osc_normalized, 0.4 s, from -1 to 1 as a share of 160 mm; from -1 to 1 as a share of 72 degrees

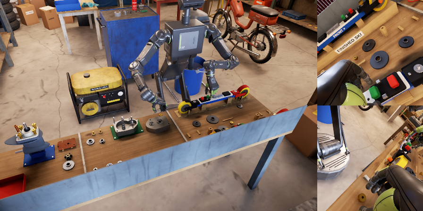R 451 -376 69, -1 1 -100, -27 96 1, 35, tips 15 21 125, 21 72 125, 4 72 125, -13 73 122, -27 74 109. L 469 11 115, -7 -6 -100, -100 -4 7, 22, tips 15 -21 124, 15 -73 126, 6 -43 74, -10 -40 66, -21 -39 59. Base. Camera 1565 -801 1089, -72 28 -64, 35 94 1

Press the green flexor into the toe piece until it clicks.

[0.000, 0.000, 0.000, 0.000, 0.000, 0.000, 0.26, 0.000, 0.000, 0.000, 0.000, 0.000, 0.000, 0.000, 0.000, 0.000, 0.000, 0.000, 0.000, 0.000, 0.000, 0.000, 0.084, 0.005, 0.060, 0.000, 0.000, 0.000, 0.53, 0.000, 0.000, 0.000, 0.000, 0.000, 0.000, 0.000, 0.000, 0.000, 0.000, 0.000, 0.000, 0.000, 0.000, 0.000, 0.000, 0.000, 0.000]
